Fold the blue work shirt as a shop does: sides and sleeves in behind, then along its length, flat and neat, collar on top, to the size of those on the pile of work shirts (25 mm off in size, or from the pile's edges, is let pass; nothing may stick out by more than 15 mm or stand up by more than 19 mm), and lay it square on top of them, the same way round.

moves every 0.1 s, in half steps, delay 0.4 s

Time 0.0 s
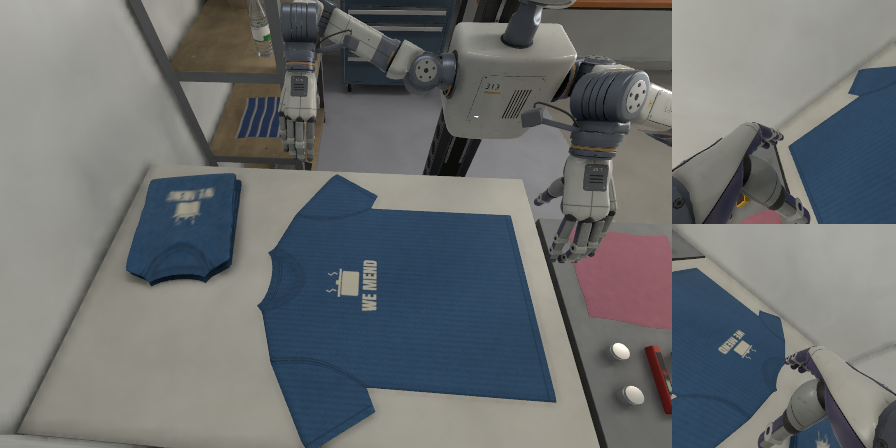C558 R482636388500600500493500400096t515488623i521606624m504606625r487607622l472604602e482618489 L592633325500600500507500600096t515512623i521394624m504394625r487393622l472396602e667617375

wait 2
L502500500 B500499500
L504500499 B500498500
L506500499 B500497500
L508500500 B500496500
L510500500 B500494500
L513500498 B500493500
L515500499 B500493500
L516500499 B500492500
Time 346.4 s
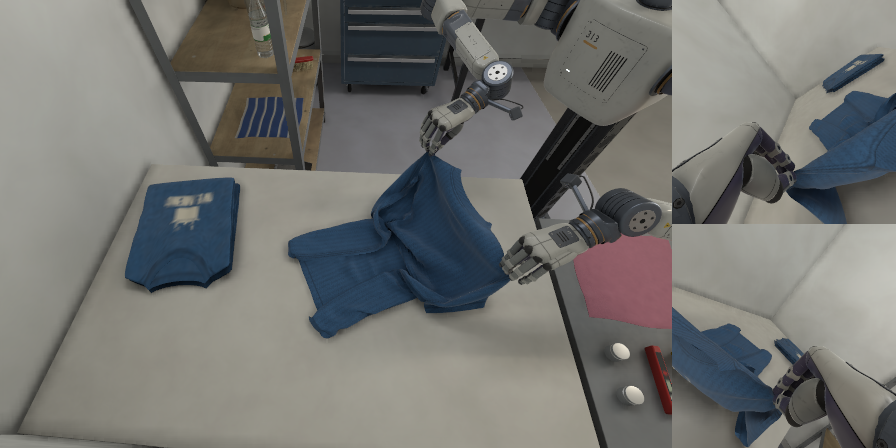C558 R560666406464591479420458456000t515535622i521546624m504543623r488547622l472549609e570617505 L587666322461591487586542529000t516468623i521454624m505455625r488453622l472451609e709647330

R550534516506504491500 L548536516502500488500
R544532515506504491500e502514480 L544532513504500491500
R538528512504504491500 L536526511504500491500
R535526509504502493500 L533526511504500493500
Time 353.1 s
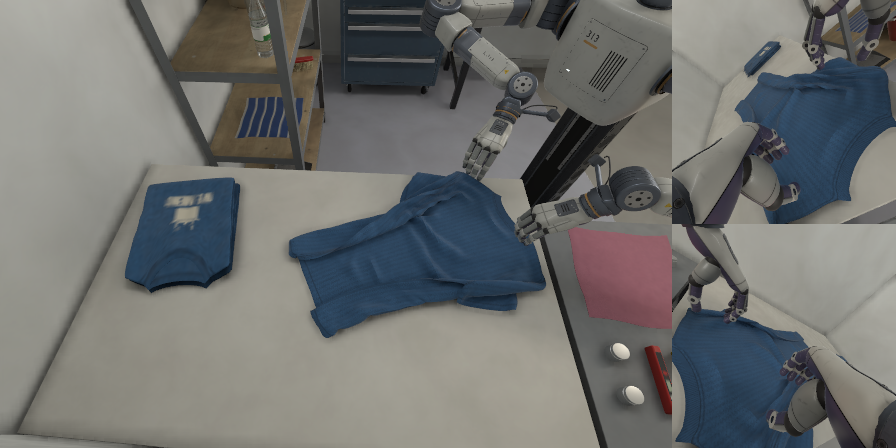C558 R597682403485596477445472421052t515513624i521581625m504581625r487580621l472583609e570624500 L621689358499600500600501495042t515482624i521425625m504425625r488424622l472422609e724643330

R500500498500498500500 L499500506
hold
hold
hold
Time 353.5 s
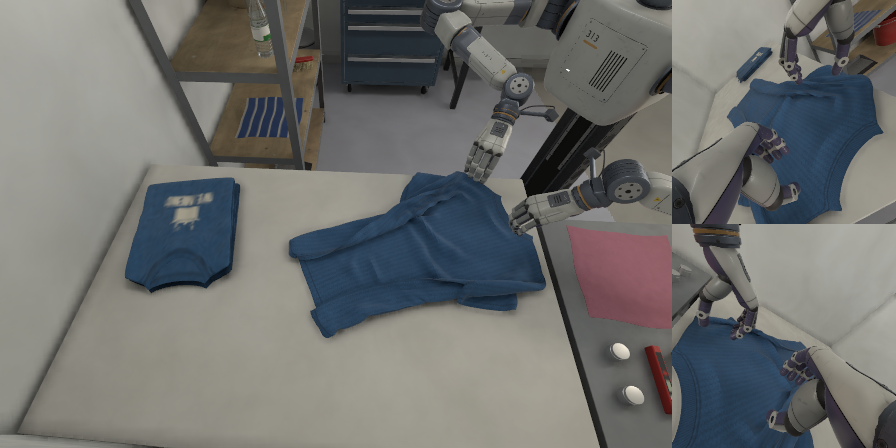C558 R597681399485595473453469417052t515513624i521581625m504581625r487581621l472583609e570622500 L619688364500600500600500491042t515482624i521425625m504425625r488424622l472422609e720646330

Rt515506501i501510500m500504501r500501500
Rt542529493i502528496m500520502r499512501l499503500
Rt552551477i504548483m500542497r498535496l496512497
Rt535566461i504545477m500559482r496552484l491527487
Rt502563456i503530479m500544481r496543480l490530482
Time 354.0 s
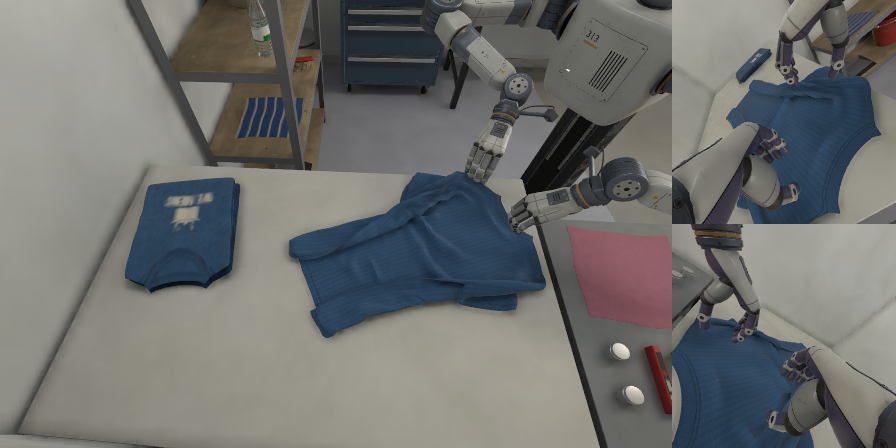C558 R597681399485595473454469417052t516514624i521581625m504581625r487581621l472583609e570622500 L619688365500600500600500490042t515482624i521425625m504425625r488424622l472422609e720646330

Rt484541471m500521486r498522486l492525481
Rt482518489i501507493m500509491r499510491l497512489
Rt490506498m500507493r500507494l499506494
R500502500t496502500r500505495
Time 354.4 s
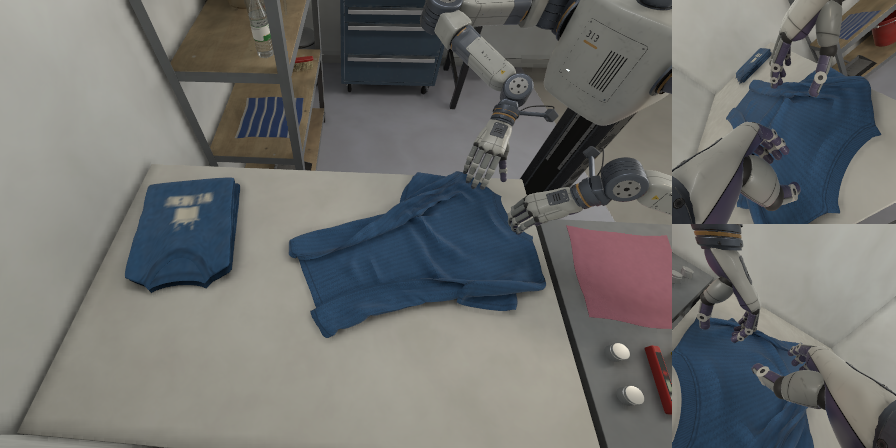C558 R597681399485595473454469417049t573563603i525628611m504626622r485617617l468597605e570622500 L619688365500600500600500490042t515482624i521425625m504425625r488424622l472422609e720646330

R500508498 L503502496
R501516496 L506506493
R504524493r500499500 L506510489
R506530491500502500500r499503496 L509514487
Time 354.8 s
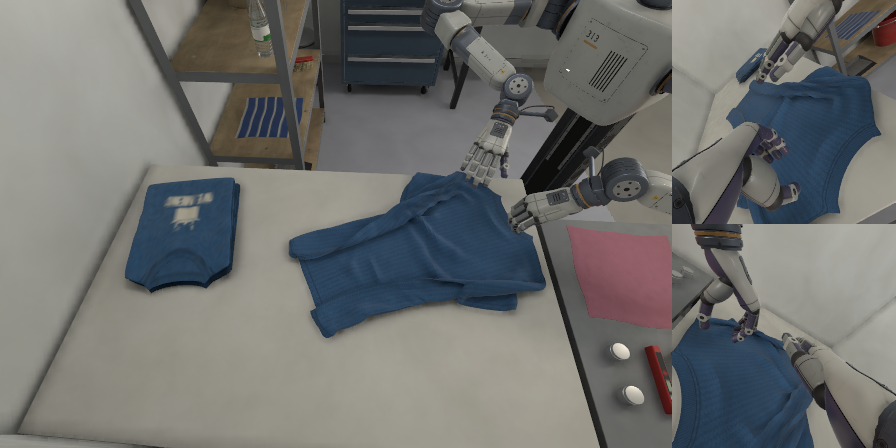C558 R597681399485595473454469417029t557603574i527643597m504651604r483643600l461622586e570622500 L619688365500600500600500490042t515482624i521425625m504425625r488424622l472422609e720646330

R506542489t501500500 L511518484
R507552485498502500500e504536478 L514522482
R508562481498502500500t499500500r500503496 L514528482500502500500
R506570479500504500500t497501500 L511532484
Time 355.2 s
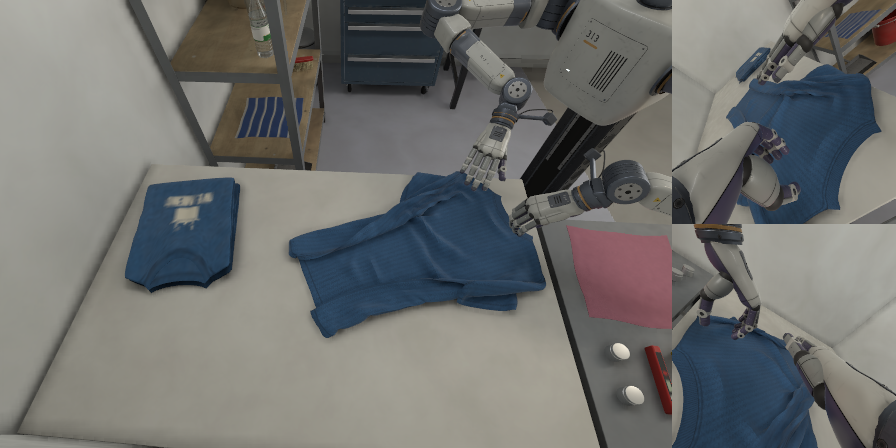C558 R597685397485595473454469417029t555604575i527644597m504654602r483641603l460623585e570627498 L620690363500600500600500490042t515482624i521425625m504425625r488424622l472422609e722645330

R503572476r500499500 L506534489
R501570476500502500500t499501500r500503496e513548474 L503536496
R498562477t502499500e513536474 L500534500
R498556479498502502500e515536477 L500532500
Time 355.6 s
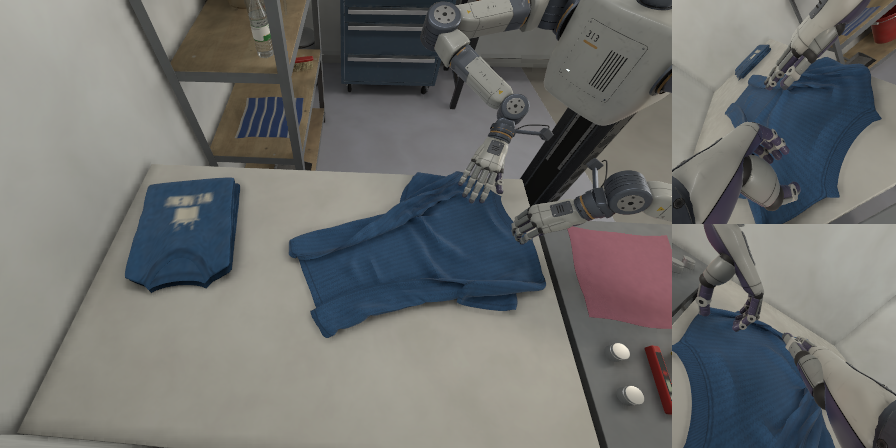C558 R599697394485595473452469418030t556604574i527644597m504654602r483642601l460623585e572636492 L623695359500600500599500489042t515482624i521425625m504425625r488424622l472422609e726644331

R500546482t498501500 L500526500
R499534485500502500500t499501500 L500522500
R498524489 L500516500
R499516494 L500512500
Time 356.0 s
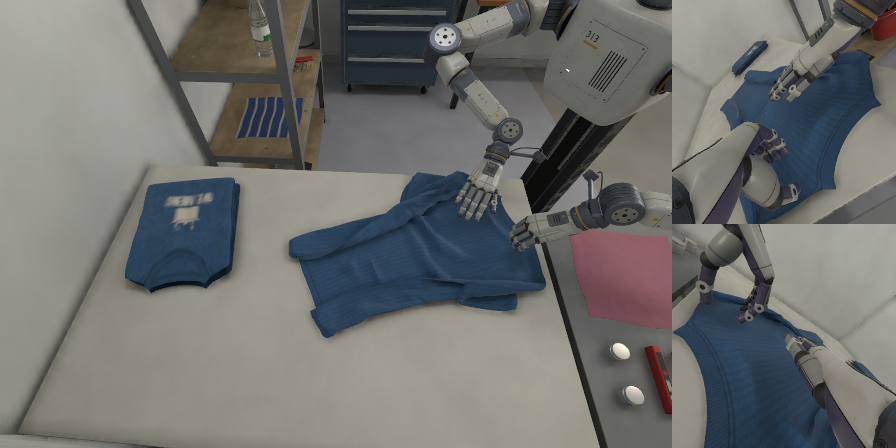C558 R599710390484595474451470418029t555604574i527644597m504654602r483641602l460623585e574643488 L624702359500600500599500489042t515482624i521425625m504425625r488424622l472422609e727646331

R499510496t501499500
Rt501500500
hold
hold
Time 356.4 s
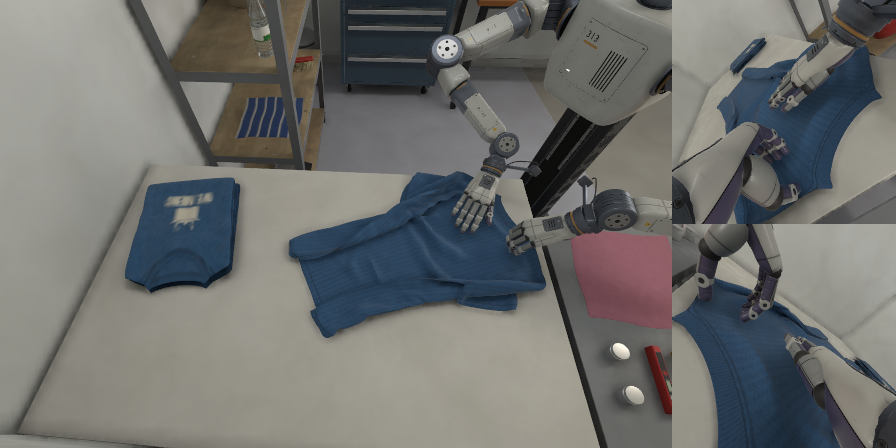C558 R598718386484595474450469419029t555604574i527644597m504654602r483642602l460623585e576649485 L624707359500600500599500489042t515482624i521425625m504425625r488424622l472422609e726648332

hold
L500502500
L500504500
L500506500
L500506500
L500506500
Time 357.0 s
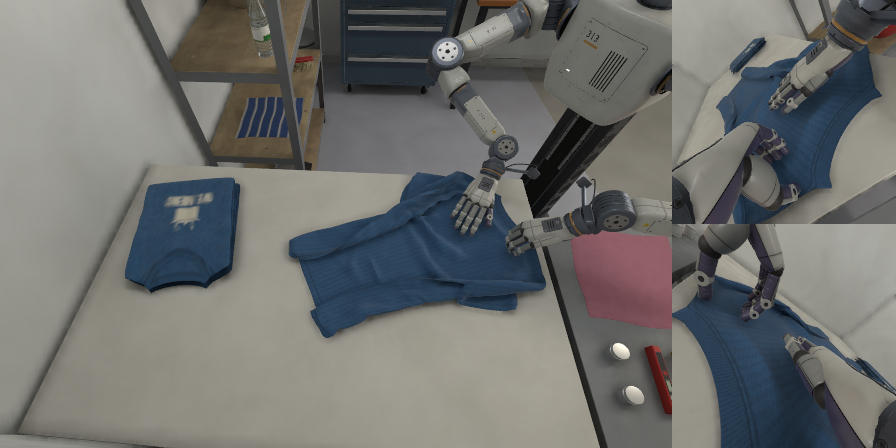C558 R598719386484595474450469419030t556604574i527644597m504654602r483642602l460623585e577650484 L624707359500600500599500489042t515482624i521425625m504425625r488424622l472422609e726648332

L500504500
L500504500
L500504500
L500504500
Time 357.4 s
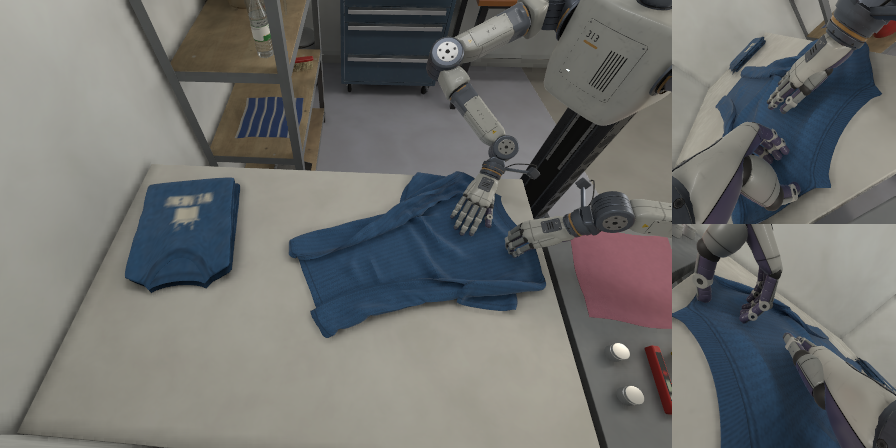C558 R598719386484595474450469419030t556604574i527644597m504654602r483642602l460623585e577650484 L624709358500600500599500489042t515482624i521425625m504425625r488424622l472422609e726648332

L500504500
L500506500
hold
L500506500
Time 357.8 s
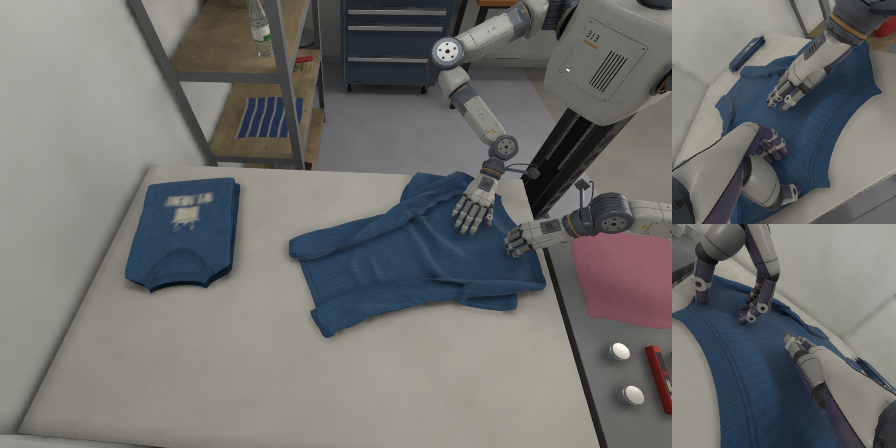C558 R598719386484595474450469419030t556604574i527644597m504654602r483642602l460623585e577650484 L624710358500600500599500489042t515482624i521425625m504425625r488424622l472422609e726649332

R500500500
Lt500499500m500499500
L502506500
hold
